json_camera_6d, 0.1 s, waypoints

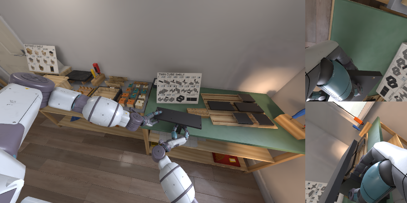R 204 185 750, 26 -68 68, 96 21 -16, 28, tips 21 34 153, 30 82 154, 6 83 154. L 54 95 781, 80 -42 43, 0 -71 -70, 8, tips 21 -42 153, 29 -70 154, 5 -70 154. Base. Camera 754, 0 -71 -71
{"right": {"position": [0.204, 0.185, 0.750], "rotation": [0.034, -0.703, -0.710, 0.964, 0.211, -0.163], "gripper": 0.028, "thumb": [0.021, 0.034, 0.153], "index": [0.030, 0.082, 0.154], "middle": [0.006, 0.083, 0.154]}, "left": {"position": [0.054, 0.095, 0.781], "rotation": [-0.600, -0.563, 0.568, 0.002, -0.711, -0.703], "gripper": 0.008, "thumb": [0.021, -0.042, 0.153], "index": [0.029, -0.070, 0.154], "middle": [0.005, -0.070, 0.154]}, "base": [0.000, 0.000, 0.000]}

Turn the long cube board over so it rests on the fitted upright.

{"right": {"position": [0.195, 0.211, 0.724], "rotation": [0.041, -0.708, -0.705, 0.964, 0.214, -0.160], "gripper": 0.048, "thumb": [0.021, 0.023, 0.153], "index": [0.030, 0.093, 0.154], "middle": [0.006, 0.094, 0.154]}, "left": {"position": [0.054, 0.096, 0.781], "rotation": [-0.604, -0.559, 0.568, -0.008, -0.709, -0.705], "gripper": 0.000, "thumb": [0.027, -0.080, 0.135], "index": [0.029, -0.044, 0.142], "middle": [0.006, -0.058, 0.148]}, "base": [0.000, 0.000, 0.000]}
